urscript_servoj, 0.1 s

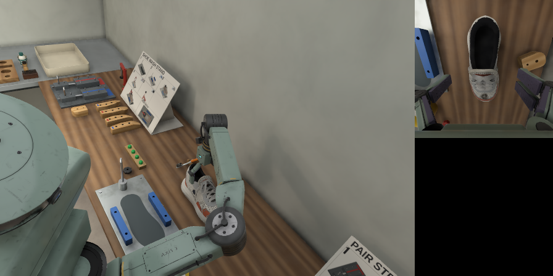R joints -17 108 -83 85 -73 99 -23, 492 484 140, 1 0 -100, 80 60 1, 120. Torso joints 607. Base. Camera 446 -283 916, 3 79 -61, 99 6 13
servoj([-0.2921, 1.8863, -1.4426, 1.4764, -1.2743, 1.7210, -0.4053])
rq_move(0)
set_torso([0.607])
set_base([0.000, 0.000, 0.0000])

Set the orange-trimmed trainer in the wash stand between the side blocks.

servoj([-0.2583, 1.8458, -1.4707, 1.5368, -1.3060, 1.6754, -0.3937])
set_base([0.000, 0.000, 0.0001])
